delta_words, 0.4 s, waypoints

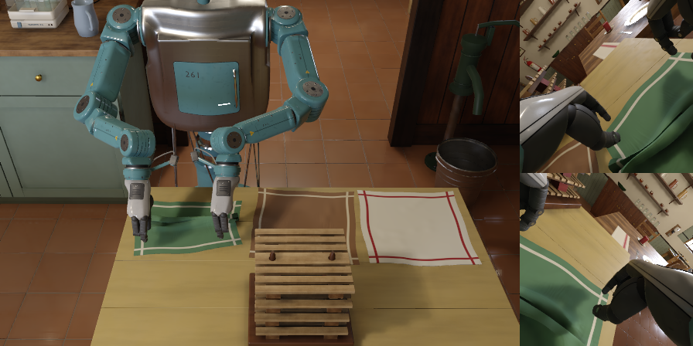R -279 939 943, 0 100 0, -2 0 -100, 14, tips 15 26 124, 15 67 126, 7 43 74. L -93 939 955, 0 100 0, 2 0 100, 15, tips 15 -26 125, 15 -67 126, 6 -43 74. Base. Camera 1779, 0 62 78, 100 0 0

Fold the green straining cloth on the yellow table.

R right 3 down 17 near 7 open 1t500499500i500500500m500500500 L left 1 down 18 away 3 tipaway 0t500500500i500501500m500500499 B499499500
